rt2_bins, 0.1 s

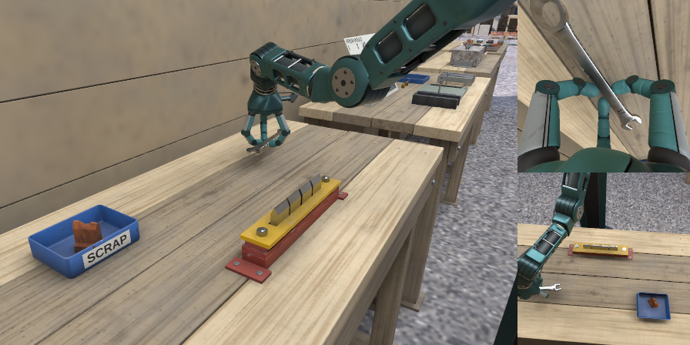R 467 -421 41, 0 0 -100, -18 98 0, 19, tips 0 -16 135, 19 11 138, -13 8 136. Base. Camera 341 563 389, 13 -91 -40, -99 -15 1

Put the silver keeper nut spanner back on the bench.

0 128 128 125 128 128 128 247 128 128 128 128 128 128 128 128 128 128 128 128
